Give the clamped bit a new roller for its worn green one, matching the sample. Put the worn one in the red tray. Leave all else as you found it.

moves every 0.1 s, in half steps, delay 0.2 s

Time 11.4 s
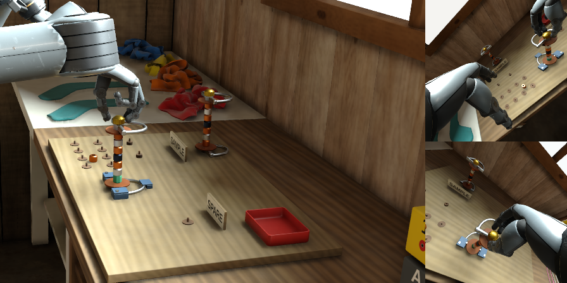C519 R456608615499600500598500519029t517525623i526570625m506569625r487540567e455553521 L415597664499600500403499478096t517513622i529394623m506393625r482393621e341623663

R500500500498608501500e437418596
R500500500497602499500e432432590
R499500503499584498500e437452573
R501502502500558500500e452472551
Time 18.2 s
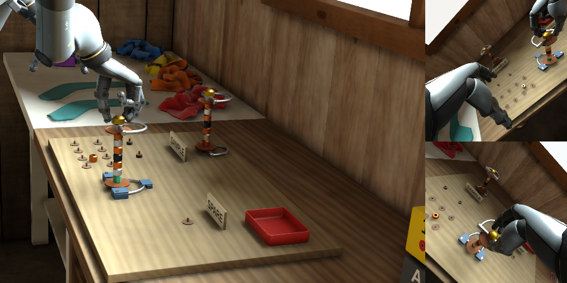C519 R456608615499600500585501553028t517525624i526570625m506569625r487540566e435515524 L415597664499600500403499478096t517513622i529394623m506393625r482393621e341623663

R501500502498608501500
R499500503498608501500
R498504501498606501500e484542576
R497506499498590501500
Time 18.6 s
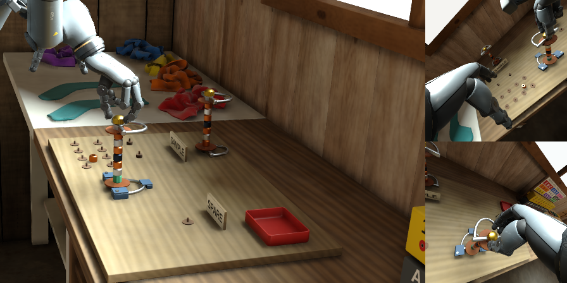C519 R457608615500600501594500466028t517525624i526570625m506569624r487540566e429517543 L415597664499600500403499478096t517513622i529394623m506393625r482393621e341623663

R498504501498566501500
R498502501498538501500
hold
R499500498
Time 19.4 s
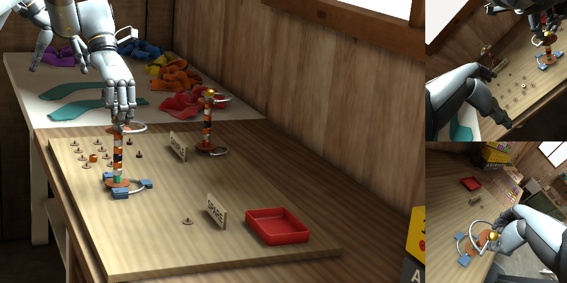C519 R456608616500600500549500413028t517525624i526570625m506569624r487540566e427527556 L415597664499600500403499478096t517513622i529394623m506393625r482393621e341623663

R498502501500490500500t500504500i499494500m500495500
R497500499500486500500t500499500i500499500m500495500
R499500498501470502500m500498500
R500502500501452502500t500506499i500495499m500499499e498474475
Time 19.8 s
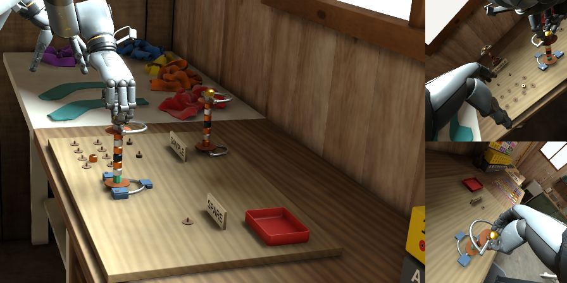C519 R456609616500600500552500415021t517528624i525565625m506565625r487540566e427526556 L415597664499600500403499478096t517513622i529394623m506393625r482393621e341623663

R498500501502428499500t501511497i499492498m500497498r500500498
R497500499502408499500r500500497
R496500498501398502500m500496499e517462426
R498500497501396502500t500510497i499492497m500495498r500500497
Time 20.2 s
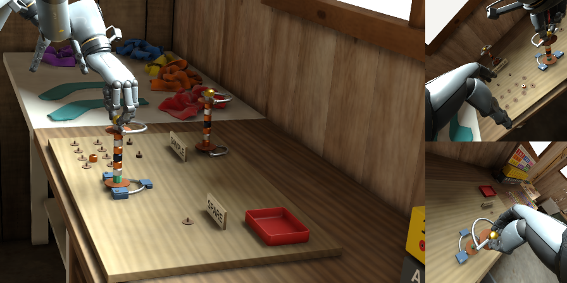C519 R456609616500600500579500439019t517529624i525564625m506563624r487540566e427521550 L415597664499600500403499478096t517513622i529394623m506393625r482393621e341623663

R498500497501396502500t500512497r500500497
R498500497501396502500t501513497e530494408
R499500498503396501500r500500497
R498500497503396501500i499492498e529514415
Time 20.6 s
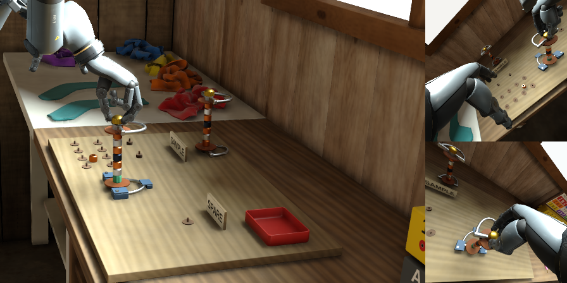C519 R456609615500600499600500501018t517529623i525564625m506562624r487540563e432515533 L415597664499600500403499478096t517513622i529394623m506393625r482393621e341623663

R500500496501402502500t501512497m500495498r500501497
R499500498499406503500e508504460
R499500498501420502500e491488489
R502500499503436501500t501510497i499490497r500501499e505504492
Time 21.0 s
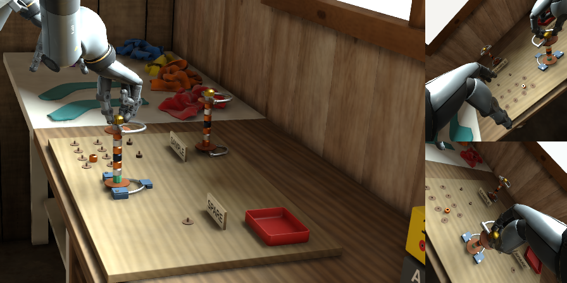C519 R456609615501600499570500571018t517530623i525565625m506564624r487540559e438517516 L415597664499600500403499478096t517513622i529394623m506393625r482393621e341623663

R501500502501446502500e538546474
R502500499501450502500e559584458
R502500499498442501500e566612458
R502500499498430501500e563632472
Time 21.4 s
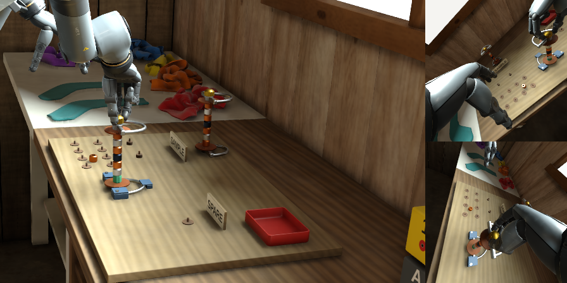C519 R456609615501600500516500599018t516529623i525564625m506563624r487542557e441520512 L414597664499600500403499478096t517513622i529394623m506393625r482393621e341623663

R502500499501420502500t501508498i500494498m500497499r500501499e550632497
R504498500500410500500t501510497i499493498
R504498500500400500500t501511497m500496499
R503500501500394500500t501512497i499491498m500495498
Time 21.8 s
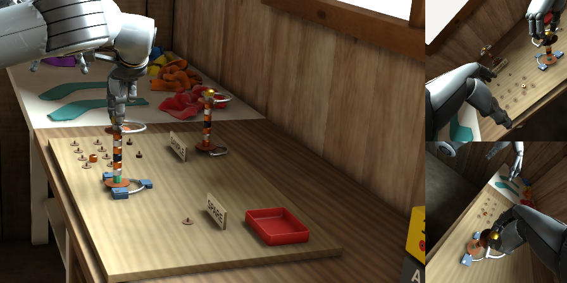C519 R456609615500600500467501594018t517529623i525564625m506563624r487542557e453546506 L415597664499600500403499478096t517513622i529394623m506393625r482393621e341623663

R501498502500394500500
R501498502500394500500e484520609
R501498502500398500500e473498611
R501498502499414498500
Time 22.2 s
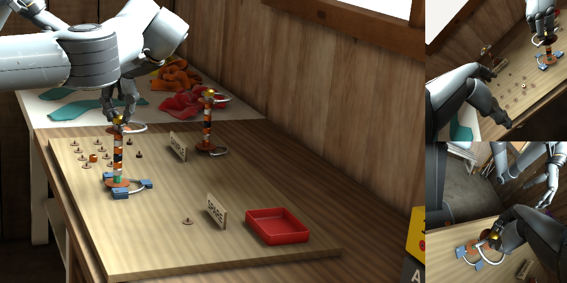C519 R457609615500600500411500545018t517529623i525564625m506563624r486543556e455560523 L415597664499600500403499478096t517513622i529394623m506393625r482393621e341623663

R500498500499436498500
R500498500498464497500
hold
hold
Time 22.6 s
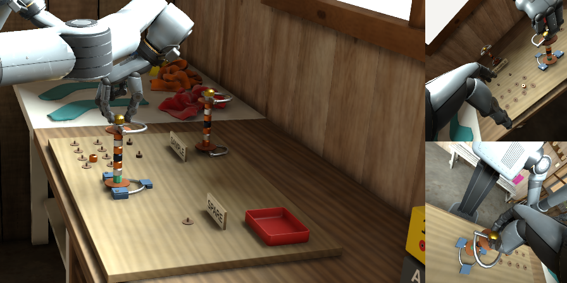C519 R457609615499600501401499483018t517529623i525564625m506563624r486543556e450561541 L415597664499600500403499478096t517513622i529394623m506393625r482393621e341623663

hold
R502498499500504500500t501509498i499494498m500497499
R502498499500510500500t500503499i500498499m500499499
R502496499500524500500t500499500i500501500m500501500e508488479
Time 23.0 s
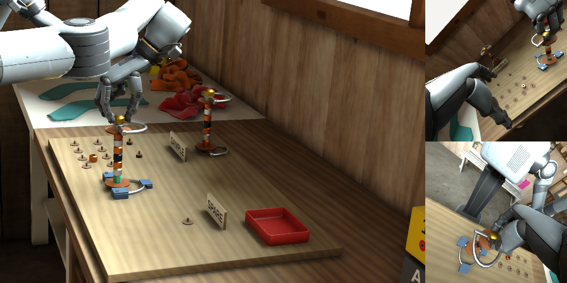C519 R457609615500600500402500478018t517529623i525564625m506563624r486543556e449560543 L415597664499600500403499478096t517513622i529394623m506393625r482393621e341623663

R500496500501542497500i500501500m500501500
R501496497501572497500t500498500i500502500m500501500
R500496496500594500500t500497500i500502500m500502500
R500496496501606502500t501496500i500503500m500503500e520476388
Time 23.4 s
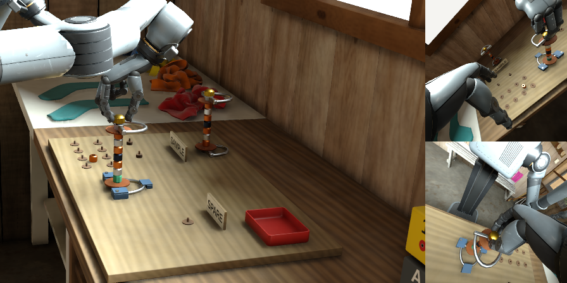C519 R457608616501600500400501496021t516528623i525566625m506565624r486543556e451559538 L415597664499600500403499478096t517513622i529394623m506393625r482393621e341623663

R500500496501608502500t501498500
R498500497500606500500e496450403
R496500500502604499500
R496500500502596499500e474416448
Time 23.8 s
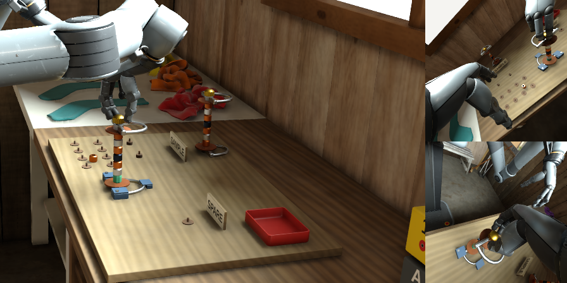C519 R457608615501600499418501557027t517525623i525568625m506568624r486543556e455554517 L415597664499600500403499478096t517513622i529394623m506393625r482393621e341623663

R496500500503586501500r500500501e465404477
R496500500503576501500r500499505e452392506
R496500500500568500500e440386528
R499498498500562500500i500500499m500501500r500499505
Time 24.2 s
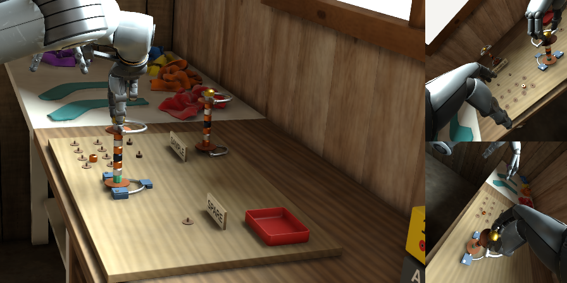C519 R456608615500600499485501599028t517524623i526569625m506568624r486543556e450538506 L415597664499600500403499478096t517513622i529394623m506393625r482393621e341623663

R499500498500560500500r500499505
R499502498500568500500r500499504e481474522
R502500499500580500500
R501500502500590500500m500499500e487488543
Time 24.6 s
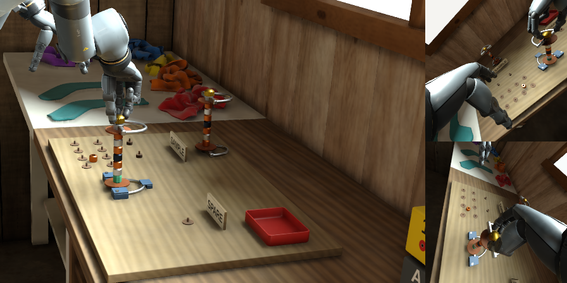C519 R456608615500600499527501596028t517524623i526569625m506569624r487542562e440519512 L414597664499600500403499478096t517513622i529394623m506393625r482393621e341623663

R499498503500600500500
R499498506499606498500e471484585
R500498504499608498500
R499500503499608498500e465502595
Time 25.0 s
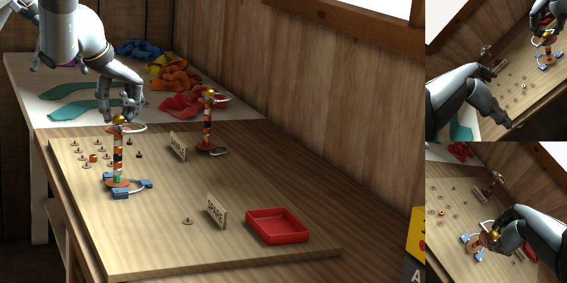C519 R456608615499600500584501555029t517524623i526570624m506569624r487541565e437516520 L415597664499600500403499478096t517513622i529394623m506393625r482393621e341623663

R501500502497608499500r500500501
R499500503498608501500
R498502501498606501500e480536581
R498504501498600501500
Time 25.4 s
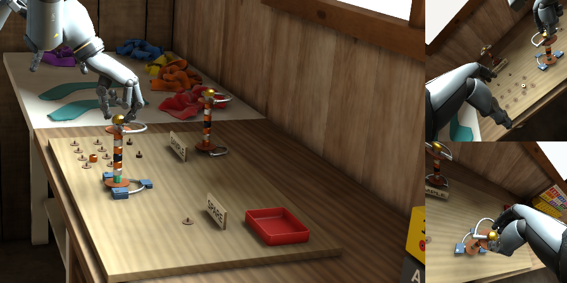C519 R457608615500600500597500478028t517524623i526570624m506569624r487541565e430517540 L415597664499600500403499478096t517513622i529394623m506393625r482393621e341623663

R498504501498582501500r500500501
R498504501498556501500
R500502500500528500500
hold
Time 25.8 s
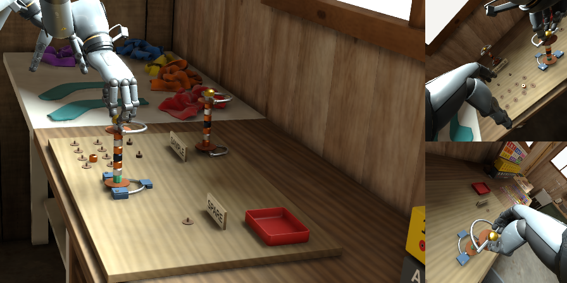C519 R456608616500600500559500419028t517524623i526570624m506569624r487541566e427525554 L415597664499600500403499478096t517513622i529394623m506393625r482393621e341623663

hold
hold
R500500500501496502500t500504500i500497500m500496500
R500500500501494502500i500496500m500495500
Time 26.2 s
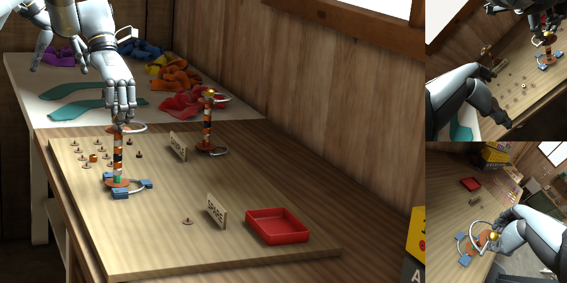C519 R456608616500600500548500412028t517524623i526570624m506569624r487541567e427527556 L415597664499600500403499478096t517513622i529394623m506393625r482393621e341623663

R500500500500490500500t500504500m500495500
R497500499500484500500t500501500i500496500m500495500
R497500499500468500500t499499500i500496500m500499500e496480486
R499500498500450500500t499500500i500501500
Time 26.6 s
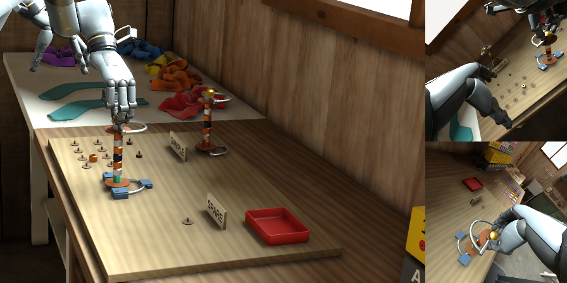C519 R456608616500600500551501414022t517527623i525567624m506565625r487541567e428527555 L415597664499600500403499478096t517513622i529394623m506393625r482393621e341623663

R500500500500426500500t500506499i500499500m500498499r500500499
R497500499501406502500t501511498i500496499m500495498r500500497e513460438
R496500498503396501500t501513496i500494498m500494497
R498500497503396501500t501511497m500493497r500500497
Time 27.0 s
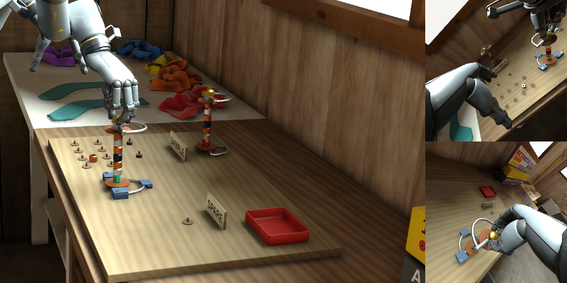C519 R456609616500600500580500439021t517527624i525566625m506563625r487541567e428521550 L415597664499600500403499478096t517513622i529394623m506393625r482393621e341623663

R498500497501396502500t501512497i499492498m500492498r500500497e526484413
R499500498501396502500m500493498r500500497
R497500499503396501500t500512497r500500497e531508410
R499500498503396501500r500500497
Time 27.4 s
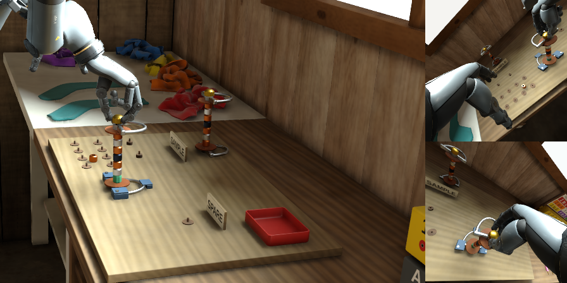C519 R456609615500600499599500513018t518530623i525566624m506562624r487541563e433515532 L415597664499600500403499478096t517513622i529394623m506393625r482393621e341623663

R499500498501402502500
R498502497499408503500r500501497e504502462
R499502498501420502500e487484491
R500500500503436501500e503502493
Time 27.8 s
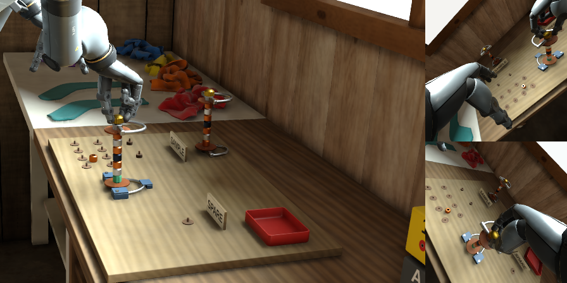C519 R456608615500600499562500578018t517530623i525566625m506563625r487541559e439518515 L415597664499600500403499478096t517513622i529394623m506393625r482393621e341623663

R500500500501446502500e538548474
R502500499499446503500e560588460
R502500499498438501500e567618460
R502500499500428500500t501510497i500494498r500501499e561634473
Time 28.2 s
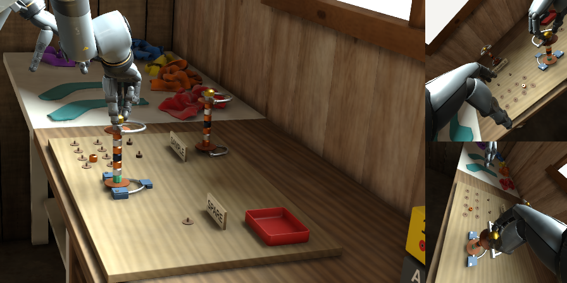C519 R456608615501600500515500599018t516530623i525565625m506563625r487542557e441521511 L414597664499600500403499478096t517513622i529394623m506393625r482393621e341623663

R503500498500420500500t501508498m500495498
R503500498498408501500t501509498
R501500502498398501500t501510497m500494498
R501500502501394502500t501512497i499493498
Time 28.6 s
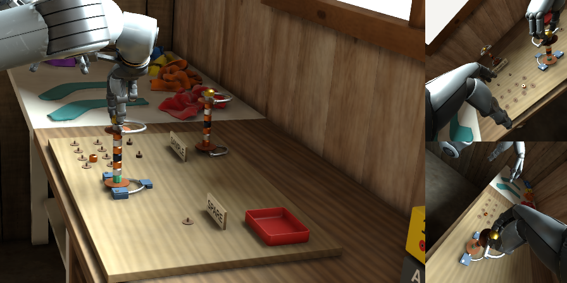C519 R457608615501600500463501593018t517529623i525566625m506562624r486543556e453546507 L415597664499600500403499478096t517513622i529394623m506393625r482393621e341623663

R502500499501394502500e495536600
R502498499500394500500
R500498500499400498500e472502605
R500498500499418498500
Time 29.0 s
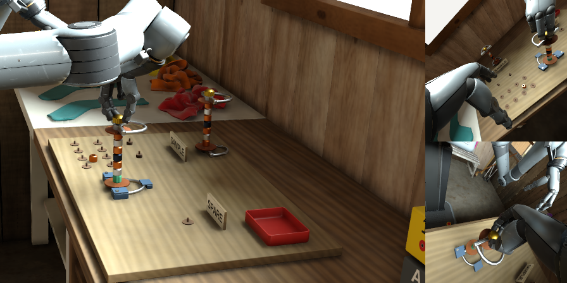C519 R457608615500600501409500541018t517530623i525565624m506562625r486543556e455558524 L415597664499600500403499478096t517513622i529394623m506393625r482393621e341623663

R502498499499442498500
R501498497499470498500t501511497
Rt501510498
hold
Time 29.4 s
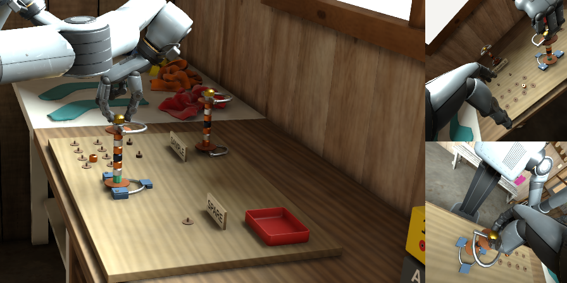C519 R457608616500600501402500481018t517529623i525565624m506562625r486543556e449559542 L415598664499600500403499478096t517513622i529394623m506393625r482393621e341623663

hold
R500498500500504500500t500506498i500496499m500497499
R500498500500512500500t500501500i500499500m500499500
R501498497500526500500t500499500i500501500m500501500e511490479
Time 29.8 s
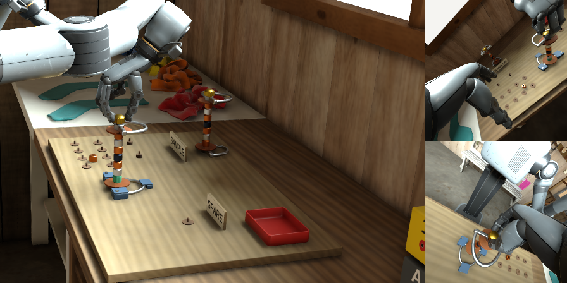C519 R457608615500600500403500477018t517529624i525565624m506562625r486543556e449559543 L415597664499600500403499478096t517513622i529394623m506393625r482393621e341623663

R501498497500542500500t500499500i500502500m500501500
R501496497500570500500t500498500i500502500m500502500
R501496497500594500500t500498500i500503500m500502499e526486403
R500498496500606500500t500497500i500502500m500503499
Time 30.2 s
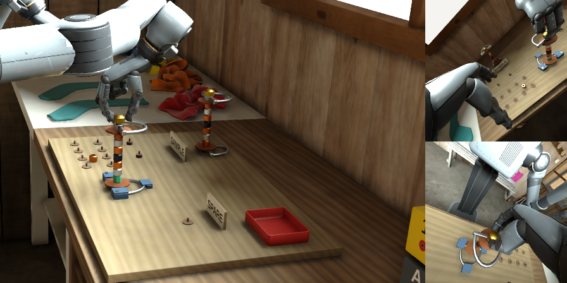C519 R457608616501600500400501496022t517527624i525567625m506564625r486543556e451558538 L415597664499600500403499478096t517513622i529394623m506393625r482393621e341623663

R497500495500608500500e508462393
R496500498502608499500i500499500
R497498499503604501500e483432421
R496498500503592501500m500499500
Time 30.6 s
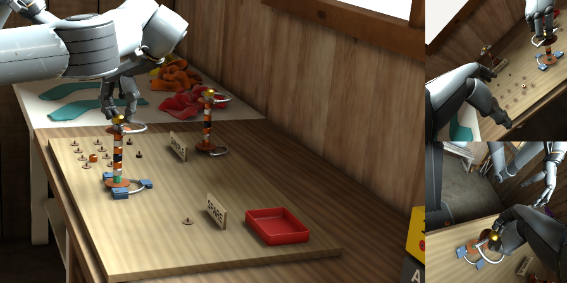C519 R457608615501600499424501565027t517525624i526569625m506567624r486543556e455553517 L415597664499600500403499478096t517513622i529394623m506393625r482393621e341623663

R496500500502580499500m500502500r500498504e468418475
R496500500500574500500r500499505e458404501
R496500500501566502500r500499504e443392526
R496498500502560499500i500501500r500499504e432392543
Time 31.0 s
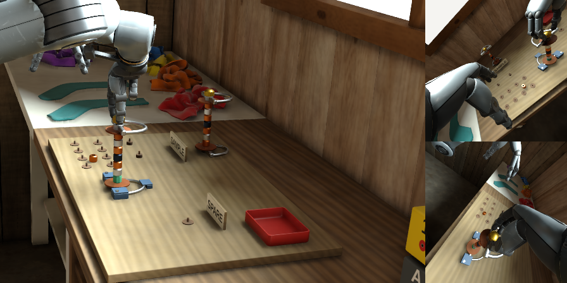C519 R456608615501600499483501599027t517524624i525568625m506568624r487542557e450538506 L415597664499600500403499478096t517513622i529394623m506393625r482393621e341623663

R497498499500556500500r500499504e443420541
R499500498498560501500r500499505
R502502499500572500500
R503502501502582499500m500499500e492496529
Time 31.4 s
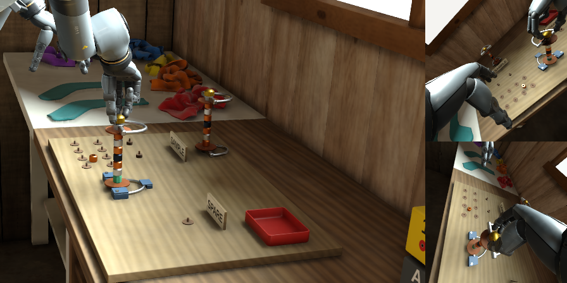C519 R456607615500600499529501596029t517524624i525569625m506570624r487540563e438517513 L414597664499600500403499478096t517513622i529394623m506393625r482393621e341623663

R501500502502594499500
R499498506500602500500e471484575
R499496506499606498500
R499498503497608499500e464498593
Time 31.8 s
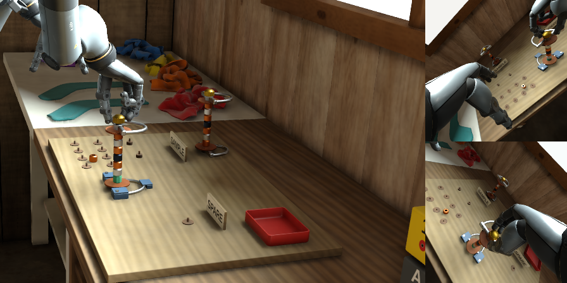C519 R456608615500600500578500562029t517524624i526569625m506569624r487540566e435514520 L415597664499600500403499478096t517513622i529394623m506393625r482393621e341623663

R501500502498608501500
R501500502500608500500
R501502502497606499500e478534585
R498504501498606501500
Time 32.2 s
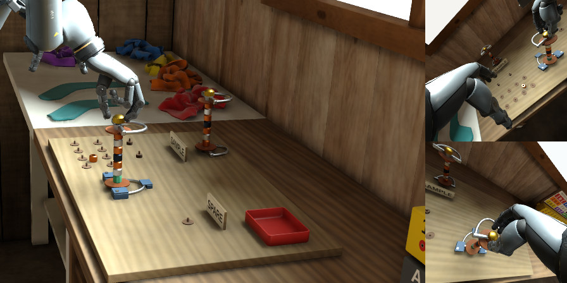C519 R456607615500600500600500498029t517524624i526569625m506569624r487540566e428514539 L414597664499600500403499478096t517513622i529394623m506393625r482393621e341623663

R497504502498590501500
R497506502498570501500
R500504500498542501500
hold
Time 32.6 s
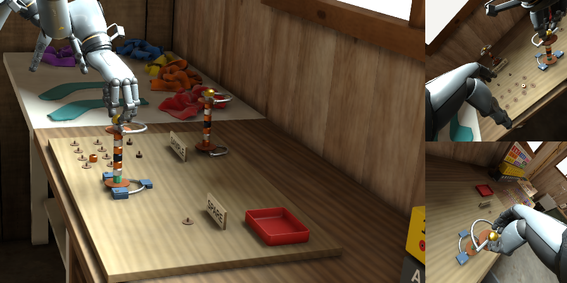C519 R457608616500600500564500423029t517524624i526569625m506569624r487540566e425522554 L415597664499600500403499478096t517513622i529394623m506393625r482393621e341623663

R499500498501502502500
hold
Rt500503500i500498500m500499500
R500500500500498500500t500506500i500495500m500495500
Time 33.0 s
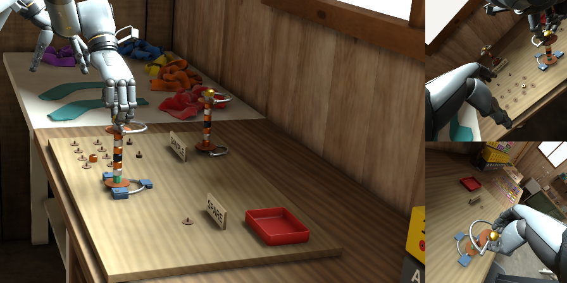C519 R456608616500600500549500413029t517524624i526569625m506569624r487540566e426526557 L415597664499600500403499478096t517513622i529394623m506393625r482393621e341623663

R500500500500494500500
R500498500500490500500t500505500i500495500m500495500
R500498500500486500500t500500499i500500499m500498500e493490497
R500500500500472500500t501505498i500497499
